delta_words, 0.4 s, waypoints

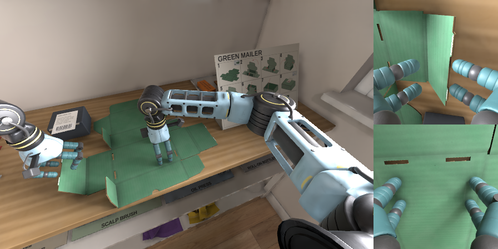R -95 476 349, 0 100 0, 37 0 -93, 90, tips 19 -54 131, 19 52 131, -19 53 131, -19 -54 131. L -361 427 242, 10 99 4, -91 10 -40, 36, tips 19 27 111, 19 -26 111, -19 -26 111, -19 26 110. Base. Camera 492, 0 70 71, 100 0 0

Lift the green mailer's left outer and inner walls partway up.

R right 1 down 10 tipaway 0 close 1t501502501i500502501m500502500r500501500 L left 7 down 23 near 3 tipnear 1 tipleft 1 open 1t500500500i500500500m500500500r500500500 B500500500
